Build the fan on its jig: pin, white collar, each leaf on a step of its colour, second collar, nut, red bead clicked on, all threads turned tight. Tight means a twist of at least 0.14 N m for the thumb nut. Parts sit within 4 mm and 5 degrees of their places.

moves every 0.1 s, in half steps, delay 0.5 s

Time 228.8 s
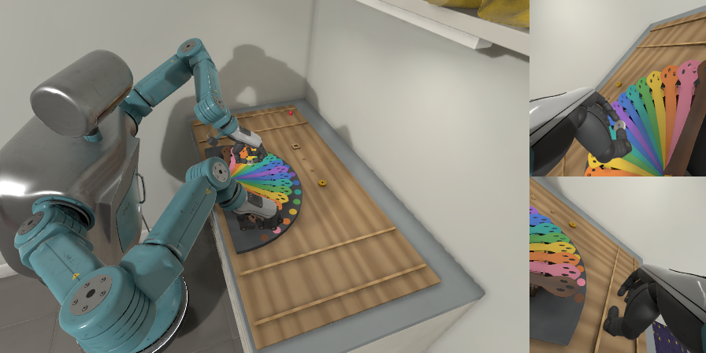C542 R497649365500600500600500505013t517527607i517567608m506543574e447604295 L486653434501600500401501487009t518471606i518438608m506456569e442593501

hold
hold
hold
hold
hold
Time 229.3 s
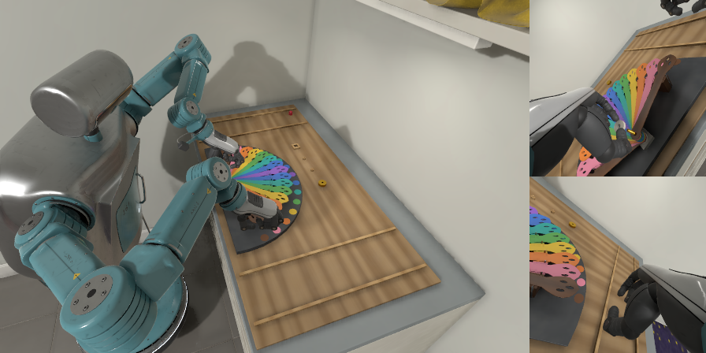C542 R498649365500600500600500505013t517527607i517567608m506543574e447603295 L470654428500600500400500493009t518471606i518438608m506456569e442589498

hold
L500502500
L501506498501502498500
L501510498
L499512497
L499510497501500498500
L501508498
L501506498
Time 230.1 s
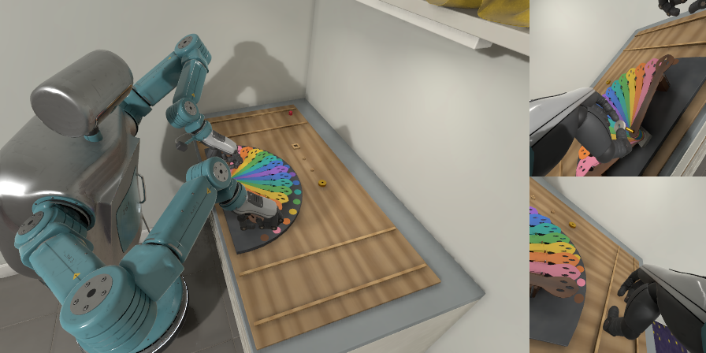C542 R498649365500600500600500505013t517527607i517567608m506543574e447603295 L470654428500600500400500494009t518471606i518438608m506456569e442590498

L500504500
L500506500
L500506500
L500504500
L500502500
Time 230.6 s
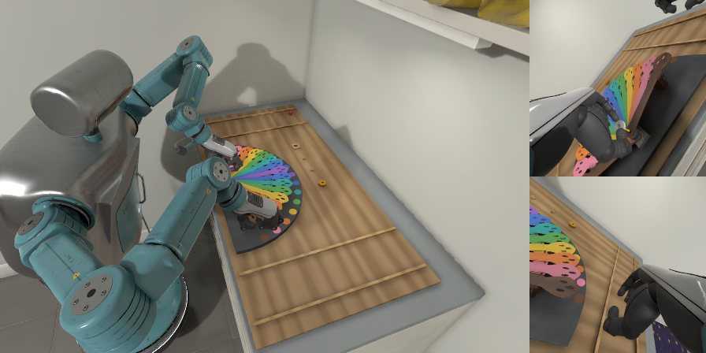C542 R498649365500600500600500505013t517527607i517567608m506543574e447604295 L470657427501600501400502494009t518471606i518438608m506456569e443591497

hold
hold
hold
L500506500
L500514500
